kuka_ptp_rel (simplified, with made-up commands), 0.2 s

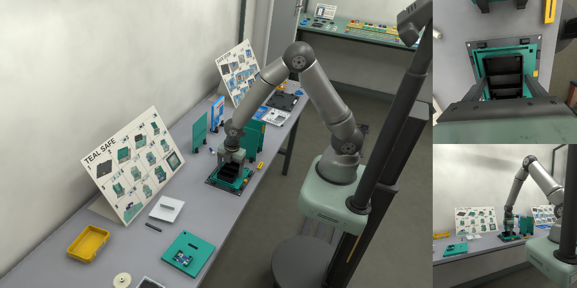R joints -16 32 3 121 -4 27 112, 449 133 45, 0 0 -100, -100 1 0, 88. Torso joints 522. Camera 50 1105 989, 35 -71 -61, -89 -46 3

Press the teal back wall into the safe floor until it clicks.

PTP_REL {A1 0.00, A2 -0.13, A3 0.01, A4 0.03, A5 0.02, A6 0.09, A7 -0.01}
